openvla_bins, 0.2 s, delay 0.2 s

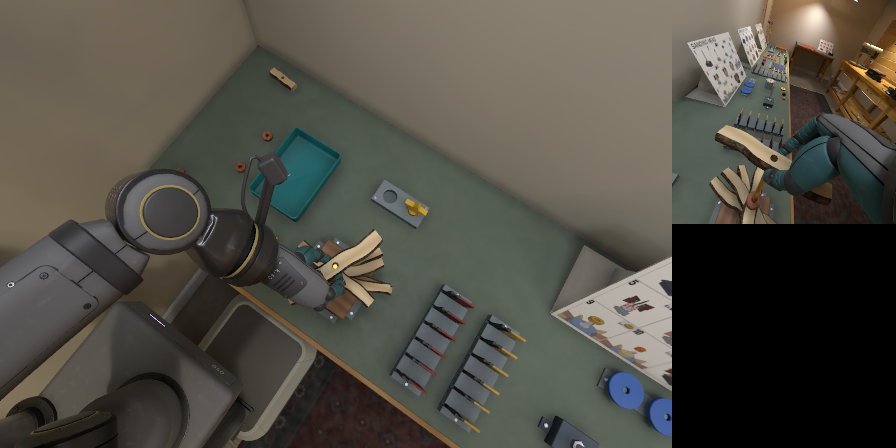R -6 59 397, 35 -4 94, 58 79 -18, 9, tips 13 23 104, 13 52 105, 5 38 53. Base. Camera 729, 0 -23 -97

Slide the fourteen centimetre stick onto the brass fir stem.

128 128 128 128 128 128 0 128 128 128 128 128 128 128 128 128 128 128 128
